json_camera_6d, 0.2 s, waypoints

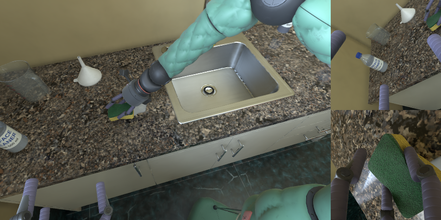R -191 -4 675, -73 47 50, 19 -56 81, 53. L -166 130 279, -34 -68 65, 90 -5 43, 102. Camera 1524, -3 -55 -84
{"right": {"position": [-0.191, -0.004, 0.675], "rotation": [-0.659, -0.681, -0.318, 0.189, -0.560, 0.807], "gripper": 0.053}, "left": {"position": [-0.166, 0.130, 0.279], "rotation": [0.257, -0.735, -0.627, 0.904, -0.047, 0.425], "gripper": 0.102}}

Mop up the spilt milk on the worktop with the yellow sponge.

{"right": {"position": [-0.168, -0.010, 0.693], "rotation": [-0.645, -0.700, -0.306, 0.228, -0.558, 0.798], "gripper": 0.052}, "left": {"position": [-0.166, 0.130, 0.279], "rotation": [0.257, -0.736, -0.627, 0.903, -0.047, 0.426], "gripper": 0.102}}
